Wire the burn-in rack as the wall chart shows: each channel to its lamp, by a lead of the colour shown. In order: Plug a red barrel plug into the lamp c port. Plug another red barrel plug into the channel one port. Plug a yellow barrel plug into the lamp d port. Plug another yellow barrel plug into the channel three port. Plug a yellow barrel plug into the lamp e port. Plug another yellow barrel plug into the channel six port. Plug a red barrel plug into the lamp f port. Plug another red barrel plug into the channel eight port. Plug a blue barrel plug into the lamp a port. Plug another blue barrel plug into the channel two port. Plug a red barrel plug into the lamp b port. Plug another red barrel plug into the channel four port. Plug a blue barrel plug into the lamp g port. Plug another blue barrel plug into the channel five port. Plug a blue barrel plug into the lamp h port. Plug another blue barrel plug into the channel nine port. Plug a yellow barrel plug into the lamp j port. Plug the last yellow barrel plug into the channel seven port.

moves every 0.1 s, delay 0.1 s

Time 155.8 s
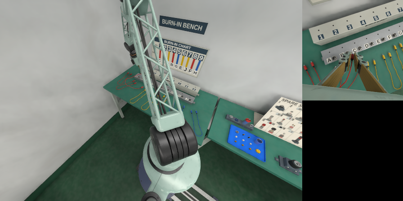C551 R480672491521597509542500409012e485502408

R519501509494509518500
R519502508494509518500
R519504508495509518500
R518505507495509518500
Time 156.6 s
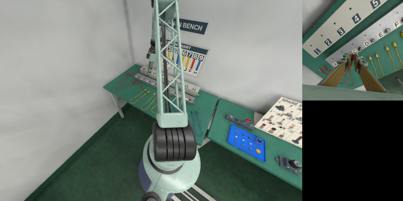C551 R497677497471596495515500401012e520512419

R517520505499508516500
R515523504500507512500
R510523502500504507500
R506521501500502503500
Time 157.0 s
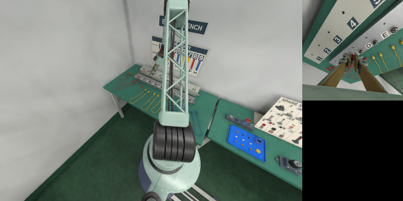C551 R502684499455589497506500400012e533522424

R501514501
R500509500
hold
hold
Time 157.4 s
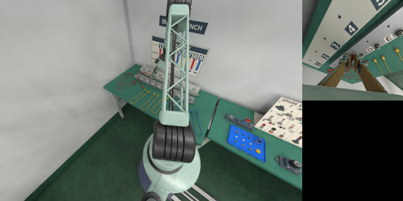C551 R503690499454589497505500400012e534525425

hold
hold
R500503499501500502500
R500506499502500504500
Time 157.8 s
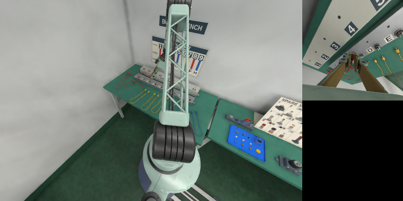C551 R503690499454589498505500400012e534525425

R500507499
R501506499
R500506499
R500507500
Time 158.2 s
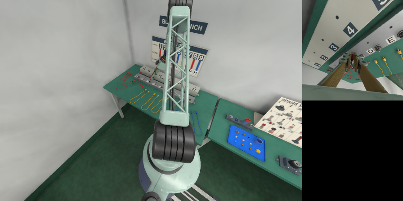C551 R503693499451587499505502400012e536527426

R500509500
R500511500
R500511500
R500510500
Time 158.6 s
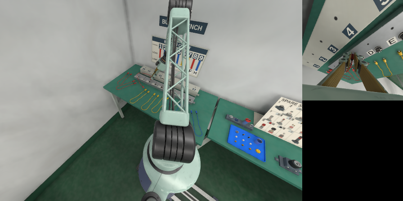C551 R503695499450587499505502400012e537530427

R500503500
R500499500
hold
R500499500
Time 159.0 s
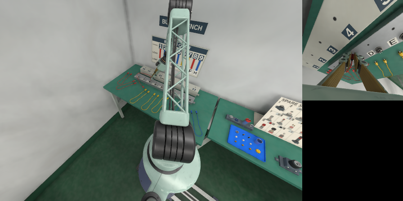C551 R503695498451587499505502400012e536529427

hold
hold
R500499500500500501514
hold
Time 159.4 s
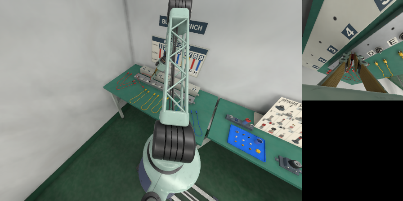C551 R503695499451587499505502400012e536529427

R500499500500500500500
hold
hold
hold
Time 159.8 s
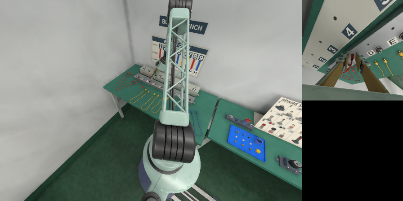C551 R503695499451587499505502400026e536529427

R501494499
R503483498
R505468497500500499500
R505455495500502496500
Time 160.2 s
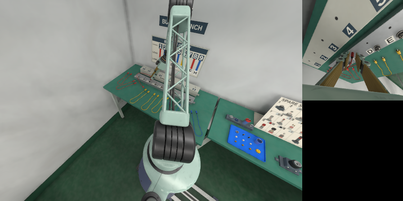C551 R504688498451587500505502400026e536523424

R502452493500504492500
R498460492499506487500
R495472493498508483500
R493478493497508481500
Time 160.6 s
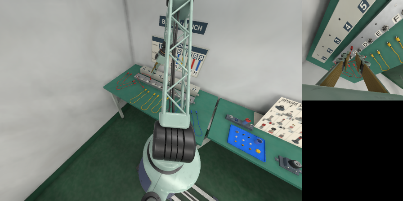C551 R504670494469595504494502400026e528504413

R492480493497508481500
R490484492497508482500
R488488490496508482500
R487491489496509481500
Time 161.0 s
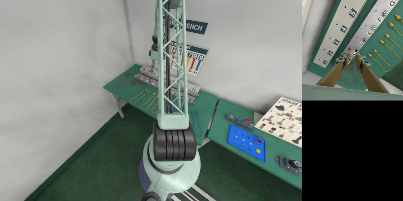C551 R500663490493600502481501402026e513495406

R486494489495509481500
R485497488495509481500
R485502488494509481500
R485504488494509482500
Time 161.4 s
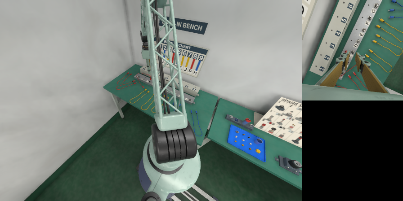C551 R495662485515599496470500405026e497497406

R485504489494509482500
R485506489493509482500
R485507490492509482500
R486508490491508483500
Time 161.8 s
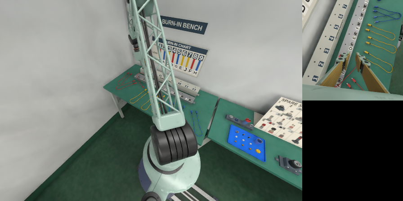C551 R488664480539590481455500410026e482508411

R489508491492507486500
R492506494494505490500
R496504496497503494500
hold
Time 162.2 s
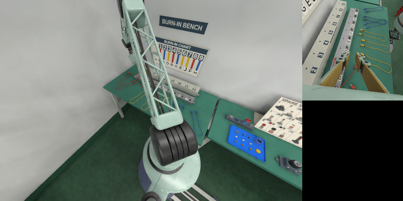C551 R485666478548584473450500413026e474519415

hold
hold
hold
B503500500
B512500500
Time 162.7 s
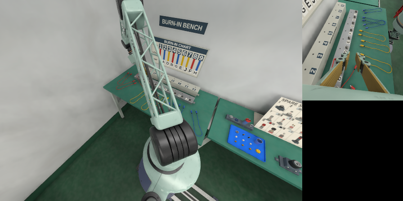C551 R485666478548583472450500414026e473520416

B521500500
B521500500
R500500500499500499500
hold
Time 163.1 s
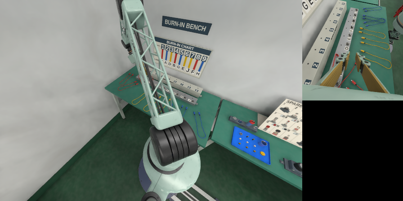C551 R485666478549583472450500414026e473520416

hold
hold
hold
hold
R498502498498502497500
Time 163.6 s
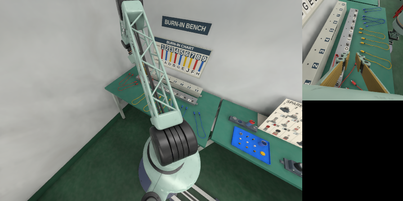C551 R485666478549583472450500414026e473520416

R496504496496504494500
R493508495494505491500
R491510493492507489500
R490513492491508487500
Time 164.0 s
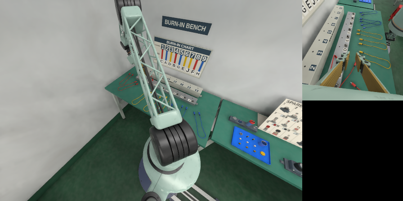C551 R483668476554576464444500417026e468533421

R492515493490508487500
R493518493490508487500
R495522494490508488500
R496527495490507489500
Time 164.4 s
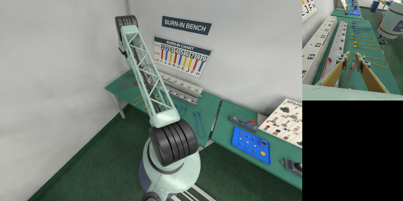C551 R479675473560561448435500424026e463559428

R498531497491506490500
R499533498493504492500
R500530498
R500524498
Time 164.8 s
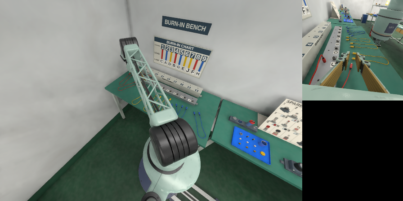C551 R478689472562547437429500430026e461585432

R500516499
R500509500500500500500
R500503500
hold
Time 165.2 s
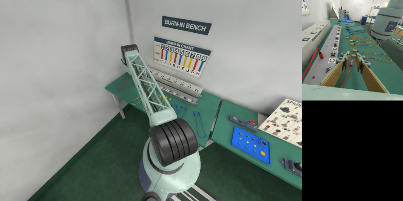C551 R478693472562546437429500430026e461590433

hold
R500508501500499500500
R499516501
R499521500500499500500
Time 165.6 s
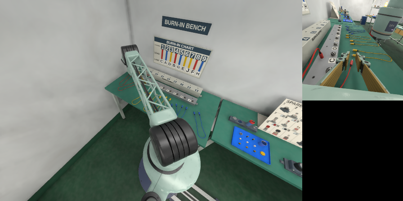C551 R478697473562547437429500429026e461593433

R500519500
R500515500500499500500
R500512500
R500507500
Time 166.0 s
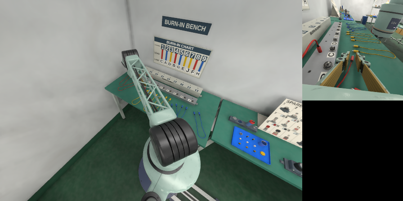C551 R478703472563546438430499429026e460600432

R500504501
R500502500
hold
R500500500
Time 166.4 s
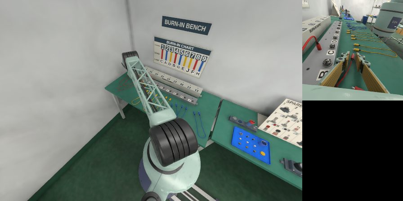C551 R478704473563546438430500429026e460601433

hold
R500500500500500500474
hold
hold
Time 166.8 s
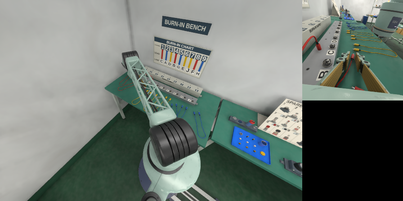C551 R478705473563547438430500429013e460601433

hold
R500498500
R500489501
R500476503501500500500
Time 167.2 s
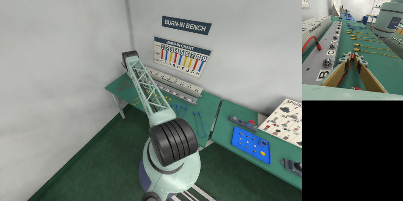C551 R478701473563546438430500428013e460599432

R500462509503500503500
R501454516506500506500
R503455522509500510500
R503460525511500512500
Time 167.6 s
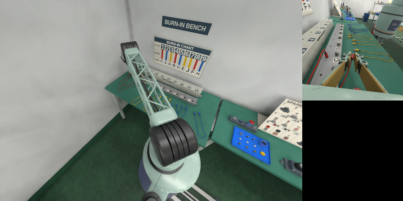C551 R479685479560556443431500428013e463577432

R504467525513500513500
R504472524514500514500
R504475525514500515500
R504478527514500515500
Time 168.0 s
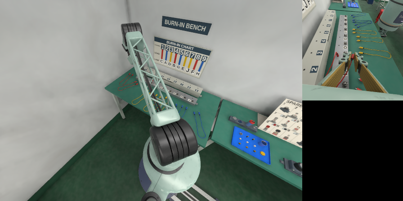C551 R481671491545578457431500428013e472552429

R505481528514499515500
R506483528515499515500
R506486529515499516500
R506488529515500516500
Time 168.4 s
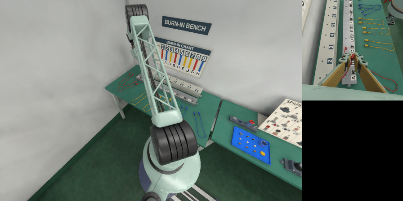C551 R483665502530591472432500427013e483533425

R506491530514500515500
R506492530514499515500
R506496530515499515500
R507498528515500516500
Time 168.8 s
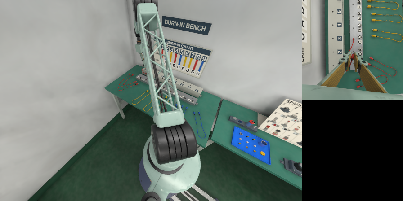C551 R485662516508599492432500426013e494521422

R507501527515499516500
R507503527514499516500
R506505526514500516500
R506508525515500516500
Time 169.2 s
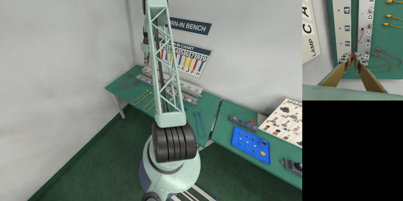C551 R488663526489599509433499426013e506516420

R507512524515500515500
R507516525514499515500
R506521524511499512500
R505523522509500510500
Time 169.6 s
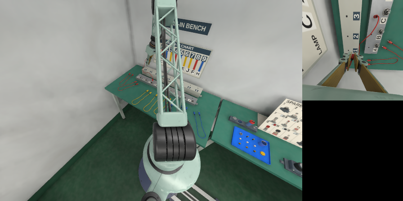C551 R490670537471592526434500425013e517519422

R502523515
R501520509503500503500
R499514504
R499510501
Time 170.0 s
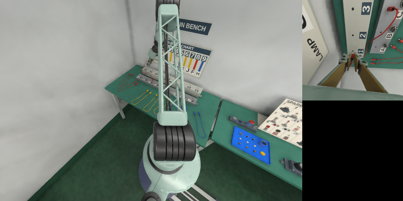C551 R491678542466589530434500425013e520526426

R499505499
hold
hold
hold
R499501500505500497500
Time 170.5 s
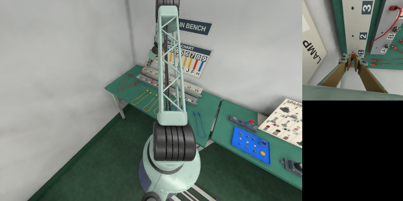C551 R491679542466589530434500425013e520527427

R499502500509500494500
R500503498508501494500
R501504499
R500505499
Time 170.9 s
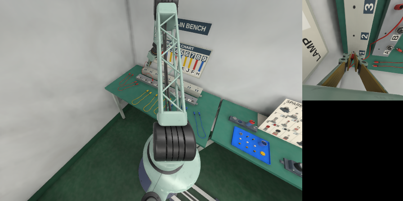C551 R491680542471587539434511426013e517523425

R500505500
R500506500
R500508500
R500509500
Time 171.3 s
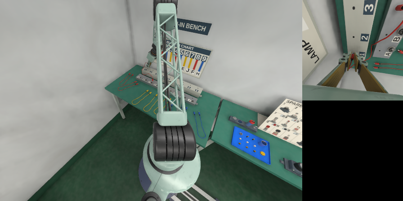C551 R491682541471588539434511426013e517525426

R500511500
R501512500
R501511500
R500504501
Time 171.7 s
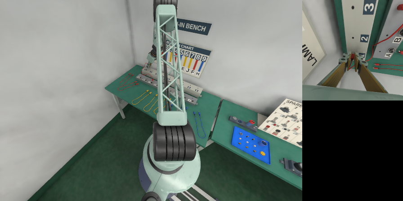C551 R491684542471587539434511426013e517526427

R500500500
R500499500
hold
hold
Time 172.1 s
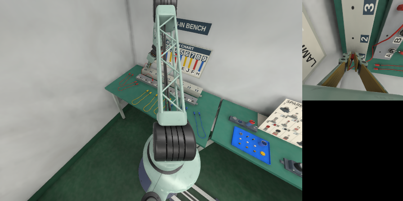C551 R491684541472588539434511426013e516526426

hold
R501499501500500500513
hold
hold
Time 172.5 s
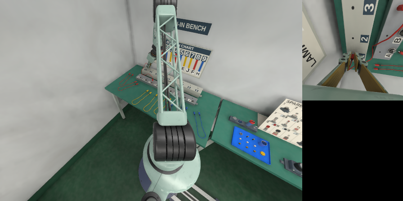C551 R491684541471588538434510426013e517526426

R500499500
hold
hold
R500498500
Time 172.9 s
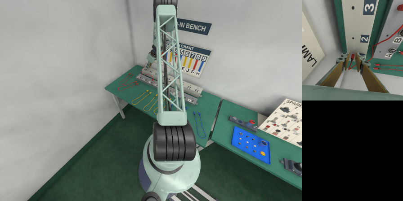C551 R491684541471587539434511426026e517526426

R501489499
R502476497
R504461495499499499500
R505452493498498498500
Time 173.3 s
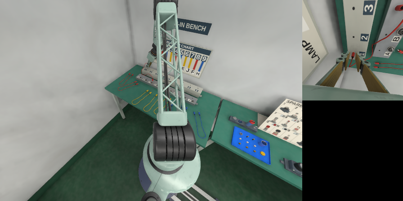C551 R492674540471587539434512426026e517518422

R504448492495495496500
R503449491493491494500
R502456490491489491500
R501464486490488489500
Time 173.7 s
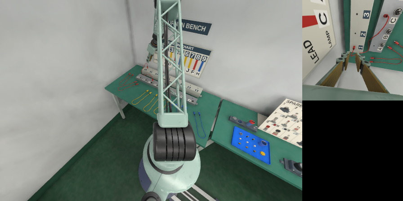C551 R493655537474591531442511419026e516507415

R500473484490487488500
R499480482491487487500
R498485480492487487500
R497488477492487486500
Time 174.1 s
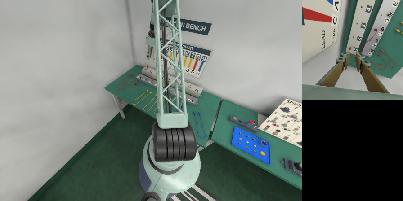C551 R493642529487598515462509408026e510503412

R496493475492487486500
R495496475493488486500
R495498474494488485500
R495500472495487484500
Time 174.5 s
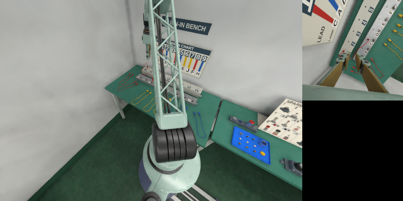C551 R491640519502600507479507402026e501500409

R494501471496487484500
R494502471496488484500
R494504471497488484500
R494506471498488484500
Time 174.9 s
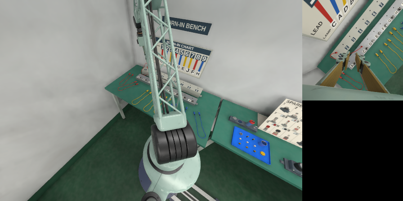C551 R489641505525597506502505400026e491496403

R495506469499488484500
R495507469499488484500
R495510469500488484500
R495511469501488485500
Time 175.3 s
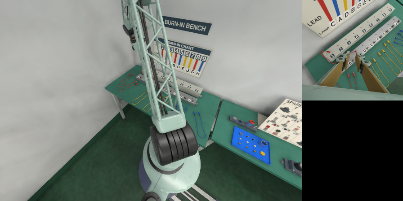C551 R487644492543589513521504402026e479492397

R495512469502487485500
R496513469503488485500
R496517469504488485500
R497519469504488485500
